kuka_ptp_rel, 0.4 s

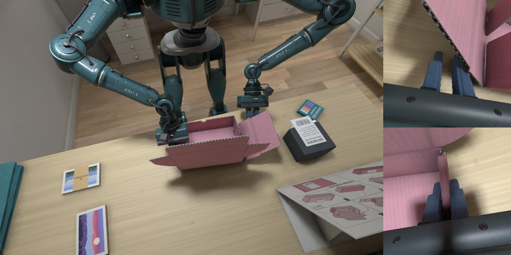R joints 86 31 -118 98 43 -54 89, 546 -133 45, 54 2 -84, 4 -100 0, 11. L joints 75 49 -122 120 -3 -61 118, 459 180 38, 76 -11 -64, -1 -99 15, 15. Torso joints 421. Base. Camera 814 -71 697, -51 1 -86, 14 99 -7

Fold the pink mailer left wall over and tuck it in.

R: PTP_REL {A1 -0.30, A2 0.33, A3 0.43, A4 -0.07, A5 -0.04, A6 0.16, A7 0.74}
R: GRIP(5.8)
L: PTP_REL {A1 5.90, A2 5.79, A3 2.81, A4 1.84, A5 10.42, A6 13.39, A7 -1.89}
L: GRIP(52.8)
